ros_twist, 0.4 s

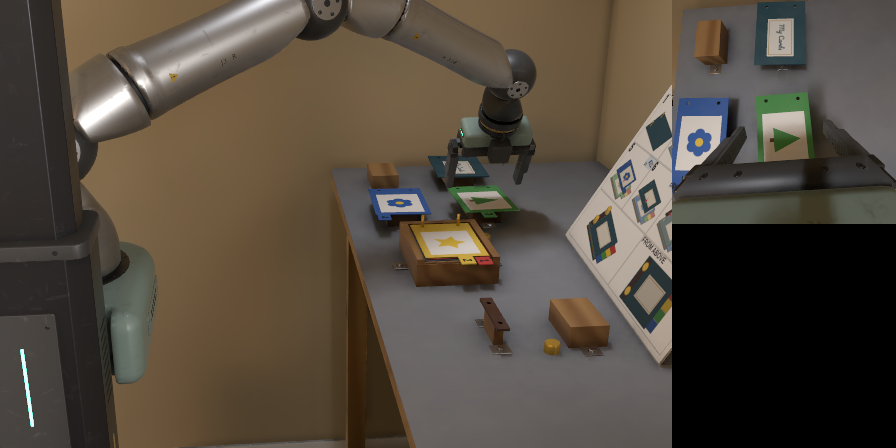R 415 -637 69, 47 1 -88, 3 -100 0, 110. Base. Camera -1010 -226 535, 93 -10 -35, -11 -99 0

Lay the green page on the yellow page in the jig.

twist: {linear: {x: 0.001, y: 0.001, z: -0.067}, angular: {x: 0.02, y: -0.01, z: -0.02}}
gripper: {position: 0.110}
cmd_vel: {linear: {x: 0.000, y: 0.000}, angular: {z: 0.000}}
